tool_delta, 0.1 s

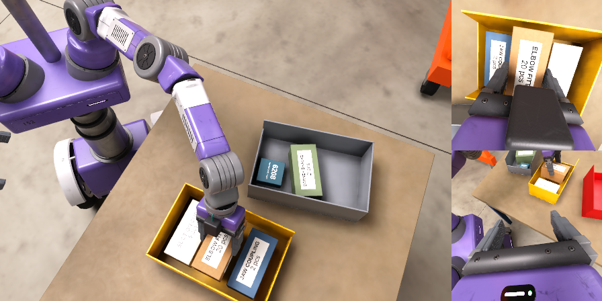R -457 611 278, 75 65 12, 20 -5 -98, 94. L -37 826 162, -5 92 -39, -89 14 44, 72. Camera 946, -3 90 43, 100 3 0

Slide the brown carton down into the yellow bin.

R500500500 L491503522500500500490
